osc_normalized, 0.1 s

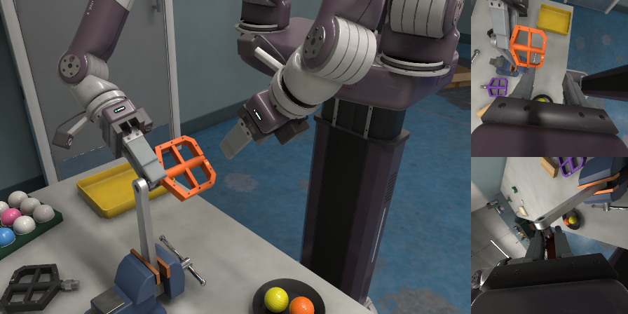R 527 18 255, -2 81 -58, -20 -57 -80, 23. L 413 103 314, 0 -64 -77, -100 0 0, 55. Base. Camera 816 496 614, -60 -62 -51, -72 69 1

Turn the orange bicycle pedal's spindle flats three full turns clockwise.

[0.002, -0.005, -0.002, 0.269, 0.000, -0.005, 1.00, 0.000, 0.000, 0.000, 0.000, 0.000, 0.000, -0.18, 0.000, 0.000, 0.000]
